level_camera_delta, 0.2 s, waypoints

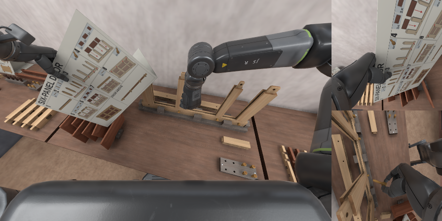R 86 383 332, -30 76 57, 37 65 -66, 3, tips 15 33 124, 16 59 126, 7 44 67, -10 41 60, -22 40 54. L -370 261 331, 0 100 0, 1 0 -100, 0, tips 19 -43 124, 21 -55 125, 4 -53 126, -12 -51 122, -27 -51 109. Base. Head 0 55. Camera 674, 0 82 58, 100 0 0

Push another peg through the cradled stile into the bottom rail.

R496500501500500500497t501505499i501495498m500500500r500500499l501500500 L495502501500500500501t500474487i499516493m500509495r501504499l500501500
